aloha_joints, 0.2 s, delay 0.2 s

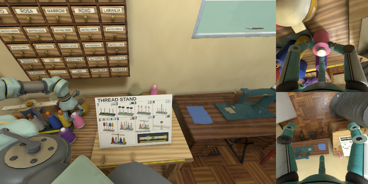R joints 155 56 -114 102 -110 150 76, 336 -337 1405, 0 0 -100, 0 100 0, 142, tips 0 -82 147, 71 41 147, -71 41 147. L joints 62 101 -93 96 -107 70 -64, 245 635 952, 0 0 -100, 77 -63 0, 34, tips 0 24 146, 23 -14 146, -21 -12 146. Torso joints 488. Base. Camera 93 49 1533, 63 43 -65, 57 -82 0
[1.090, 1.756, -1.623, 1.671, -1.865, 1.219, -1.121, 0.24, 0.000, 0.024, 0.146, 0.023, -0.014, 0.146, -0.021, -0.012, 0.146, 2.704, 0.976, -1.991, 1.779, -1.928, 2.611, 1.318, 1.00, 0.000, -0.082, 0.147, 0.071, 0.041, 0.147, -0.071, 0.041, 0.147, 0.488, 0.000, 0.000, 0.000]

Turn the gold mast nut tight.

[1.086, 1.738, -1.621, 1.645, -1.855, 1.237, -1.142, 0.13, 0.000, 0.008, 0.139, 0.005, -0.002, 0.137, -0.003, -0.001, 0.137, 2.703, 0.975, -1.991, 1.778, -1.928, 2.611, 1.319, 1.00, 0.000, -0.082, 0.147, 0.071, 0.041, 0.147, -0.071, 0.041, 0.147, 0.488, 0.000, 0.000, 0.001]
